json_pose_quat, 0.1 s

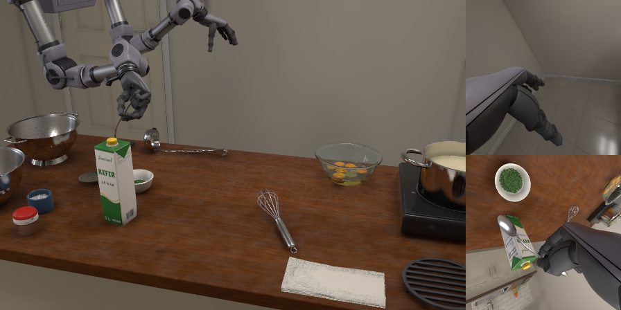R 540 -422 265, 15 -97 -21, 69 26 -68, 0, tips 15 42 123, 21 55 125, 5 53 124, -12 43 55, -28 40 50. L 514 309 315, 22 0 -98, -54 -83 -12, 96, tips 15 12 123, 26 -105 124, 5 -106 125, -16 -106 122, -40 -102 103. Base. Camera 1329 -1490 715, -36 84 -41, 92 39 -1
{"right": {"position": [0.540, -0.422, 0.265], "rotation": [0.291, 0.247, 0.737, -0.557], "gripper": 0.000, "thumb": [0.015, 0.042, 0.123], "index": [0.021, 0.055, 0.125], "middle": [0.005, 0.053, 0.124], "ring": [-0.012, 0.043, 0.055], "little": [-0.028, 0.040, 0.050]}, "left": {"position": [0.514, 0.309, 0.315], "rotation": [0.030, -0.951, 0.289, -0.107], "gripper": 0.096, "thumb": [0.015, 0.012, 0.123], "index": [0.026, -0.105, 0.124], "middle": [0.005, -0.106, 0.125], "ring": [-0.016, -0.106, 0.122], "little": [-0.040, -0.102, 0.103]}, "base": [0.000, 0.000, 0.000]}

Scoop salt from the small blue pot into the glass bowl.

{"right": {"position": [0.540, -0.421, 0.265], "thumb": [0.017, 0.061, 0.115], "index": [0.020, 0.041, 0.119], "middle": [0.005, 0.045, 0.119], "ring": [-0.012, 0.043, 0.056]}, "left": {"position": [0.515, 0.310, 0.315]}, "base": [-0.023, -0.006, 0.000]}
